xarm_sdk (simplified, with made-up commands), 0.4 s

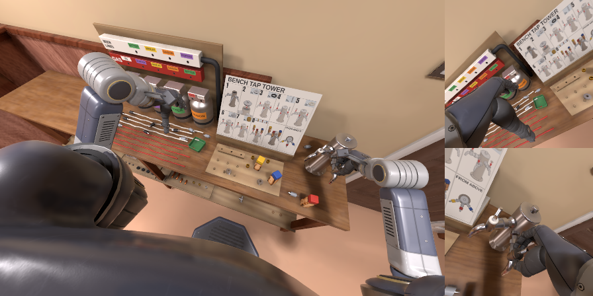R 477 -327 971, 1 1 -100, 97 -23 1, 21, tips 11 29 124, 24 63 125, 6 65 125, -10 43 56, -22 42 51. L 382 295 1131, 0 0 -100, -100 0 0, 96, tips 15 12 123, 21 -106 124, 4 -106 125, -13 -107 122, -28 -104 102. Base. Camera 97 24 1504, 50 18 -85, 33 -94 0
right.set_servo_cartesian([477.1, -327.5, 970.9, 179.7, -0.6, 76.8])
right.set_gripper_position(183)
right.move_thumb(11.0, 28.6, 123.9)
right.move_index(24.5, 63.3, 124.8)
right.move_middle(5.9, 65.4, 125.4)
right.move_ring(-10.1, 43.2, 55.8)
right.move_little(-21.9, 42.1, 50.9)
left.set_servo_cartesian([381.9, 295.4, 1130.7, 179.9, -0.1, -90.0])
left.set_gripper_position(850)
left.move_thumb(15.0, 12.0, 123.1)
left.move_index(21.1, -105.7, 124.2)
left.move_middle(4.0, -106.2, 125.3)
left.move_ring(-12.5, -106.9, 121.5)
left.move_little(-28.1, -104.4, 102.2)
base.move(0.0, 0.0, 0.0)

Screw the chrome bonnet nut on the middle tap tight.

right.set_servo_cartesian([477.9, -329.5, 971.5, 179.8, -0.1, 74.2])
right.set_gripper_position(55)
right.move_thumb(19.6, 51.6, 115.9)
right.move_index(22.2, 54.2, 121.9)
right.move_middle(5.7, 52.6, 120.4)
right.move_ring(-10.2, 43.5, 55.6)
right.move_little(-21.3, 41.2, 51.1)
left.set_servo_cartesian([382.0, 295.4, 1130.6, 179.9, 0.0, -90.0])
